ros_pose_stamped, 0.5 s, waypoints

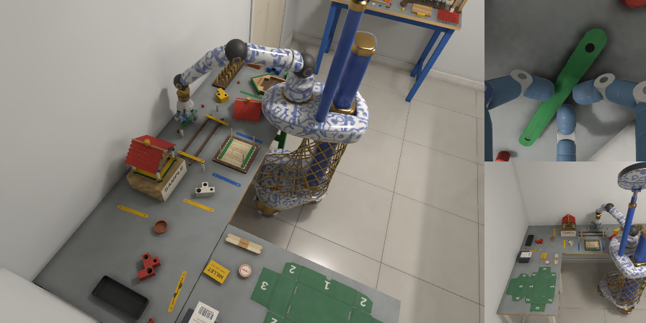R 613 139 7, 0 1 -100, 97 -25 0, 18, tips 0 -20 133, 13 9 132, -13 9 132. Base. Camera 140 1222 1183, 9 -59 -80, -98 -19 3
pose: {position: {x: 0.6131, y: 0.1395, z: 0.0074}, orientation: {x: -0.792, y: -0.610, z: -0.002, w: 0.004}}
gripper: {position: 0.0180}
thumb: {thumb_x: 0.0000, thumb_y: -0.0197, thumb_z: 0.1330}
index: {index_x: 0.0128, index_y: 0.0089, index_z: 0.1316}
middle: {middle_x: -0.0128, middle_y: 0.0089, middle_z: 0.1317}
base: {forward: 0.0000, left: 0.0000, turn_left: 0.000}

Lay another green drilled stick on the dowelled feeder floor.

pose: {position: {x: 0.5772, y: 0.1496, z: 0.0922}, orientation: {x: -0.671, y: -0.741, z: -0.002, w: 0.001}}
gripper: {position: 0.0034}
thumb: {thumb_x: 0.0000, thumb_y: -0.0172, thumb_z: 0.1314}
index: {index_x: 0.0113, index_y: 0.0064, index_z: 0.1303}
middle: {middle_x: -0.0119, middle_y: 0.0061, middle_z: 0.1308}
